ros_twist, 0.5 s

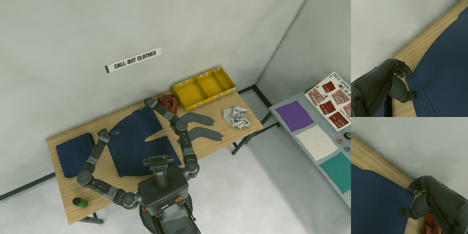R 765 -195 34, 0 0 -100, 100 0 0, 52, tips 15 13 125, 21 80 125, 4 80 125, -12 81 122, -28 83 109. L 650 218 36, 0 0 -100, -100 0 0, 52, tips 15 -13 124, 21 -80 125, 4 -80 125, -12 -81 122, -28 -83 109. Base. Camera -203 101 1736, 40 -24 -88, -46 -89 4

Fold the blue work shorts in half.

right_twist: {linear: {x: -0.001, y: 0.000, z: -0.034}, angular: {x: 0.00, y: 0.00, z: 0.00}}
right_gripper: {position: 0.052}
right_thumb: {thumb_x: 0.000, thumb_y: 0.000, thumb_z: 0.000}
right_index: {index_x: 0.000, index_y: 0.000, index_z: 0.000}
right_middle: {middle_x: 0.000, middle_y: 0.000, middle_z: 0.000}
right_ring: {ring_x: 0.000, ring_y: 0.000, ring_z: 0.000}
right_little: {little_x: 0.000, little_y: 0.000, little_z: 0.000}
left_twist: {linear: {x: 0.001, y: -0.001, z: -0.039}, angular: {x: 0.00, y: 0.00, z: 0.00}}
left_gripper: {position: 0.052}
left_thumb: {thumb_x: 0.000, thumb_y: 0.000, thumb_z: 0.000}
left_index: {index_x: 0.000, index_y: 0.000, index_z: 0.000}
left_middle: {middle_x: 0.000, middle_y: 0.000, middle_z: 0.000}
left_ring: {ring_x: 0.000, ring_y: 0.000, ring_z: 0.000}
left_little: {little_x: 0.000, little_y: 0.000, little_z: 0.000}
cmd_vel: {linear: {x: 0.000, y: 0.000}, angular: {z: 0.000}}
